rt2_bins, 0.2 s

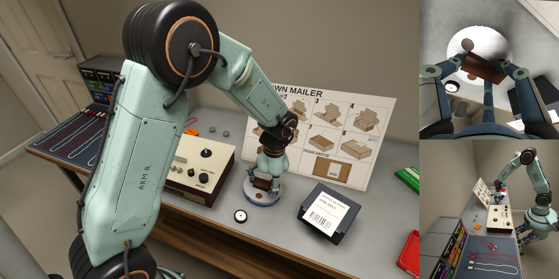R 356 -230 865, -1 -1 -100, -9 -100 1, 50, tips 0 -55 147, 18 7 149, -22 10 150. Base. Camera -108 -242 1454, 69 31 -65, 33 -94 -8

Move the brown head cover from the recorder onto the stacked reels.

0 128 128 128 128 128 128 169 128 126 128 131 128 131 125 128 132 128 128 128
